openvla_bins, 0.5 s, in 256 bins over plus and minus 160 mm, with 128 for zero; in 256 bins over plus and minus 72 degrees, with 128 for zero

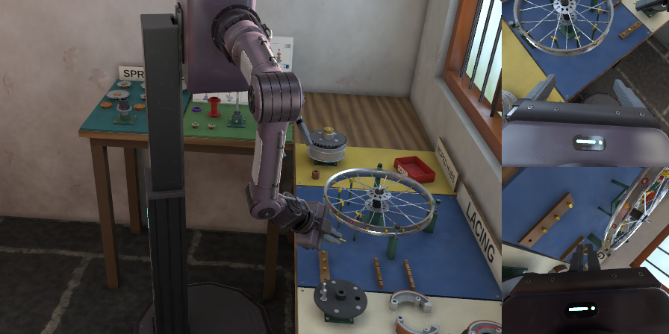R 218 184 1411, 68 40 62, 25 -91 32, 7. L 135 -59 1667, 42 91 -2, -72 33 -61, 110. Base. Camera 952, 4 -87 -50

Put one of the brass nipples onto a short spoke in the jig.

134 124 143 95 102 71 1 128 128 128 128 128 128 255 128 128 128
